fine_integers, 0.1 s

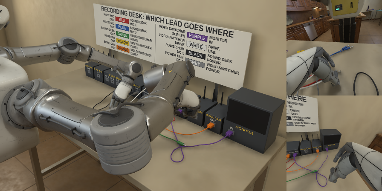R 500 -444 1092, 27 33 -91, 77 -64 0, 10, tips 17 32 122, 18 69 124, 7 47 80, -11 43 71. L 576 38 891, -25 35 -91, 81 58 0, 7, tips 17 -34 123, 18 -68 124, 7 -46 80, -10 -43 72. Base. Camera -238 -936 1609, 65 60 -45, 68 -73 0
49977,-44411,109152,-26266,-12211,-5826,997,1663,3206,12220,1845,6905,12380,715,4741,7969,-1071,4338,7124,57638,3756,89131,-12550,-24355,-2795,719,1686,-3366,12258,1825,-6764,12361,677,-4647,7987,-1047,-4342,7155,0,0,0

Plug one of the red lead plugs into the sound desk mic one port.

49984,-44398,109157,-26269,-12214,-5823,983,1710,3195,12222,1843,6904,12381,714,4748,7980,-1069,4332,7161,57442,4007,88539,-12551,-24366,-2798,565,1686,-3567,12258,1819,-6729,12349,671,-4666,8017,-1045,-4342,7163,4,1,0
